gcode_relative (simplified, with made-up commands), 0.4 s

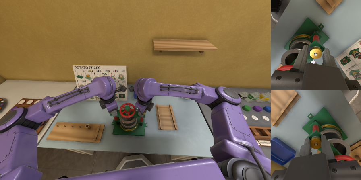R 367 -75 197, 0 0 -100, -75 66 0, 27. L 393 91 197, 0 0 -100, 92 40 0, 39. Base. Head -6 49. Camera 128 -9 669, 66 -7 -75, -11 -99 0

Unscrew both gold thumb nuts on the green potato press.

T1 G91 G1 X0.0 Y-0.5 Z0.1 A0.0 B0.0 C-13.7 S40.6
T2 G91 G1 X-0.3 Y0.8 Z-0.3 A0.0 B0.0 C13.7 S20.2
